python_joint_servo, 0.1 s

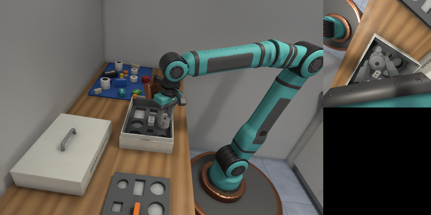R joints -29 -17 116 0 81 61, 426 204 954, 0 0 -100, 53 85 0, 43. Base. Camera 322 850 1442, 16 -82 -55, -96 -26 12
arm.servo_j([-0.509, -0.299, 2.031, 0.001, 1.410, 1.067])
arm.gripper.move(0.043)
base.move(0.000, 0.000, 0.000)

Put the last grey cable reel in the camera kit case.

arm.servo_j([-0.510, -0.295, 2.057, 0.001, 1.380, 1.068])
arm.gripper.move(0.037)
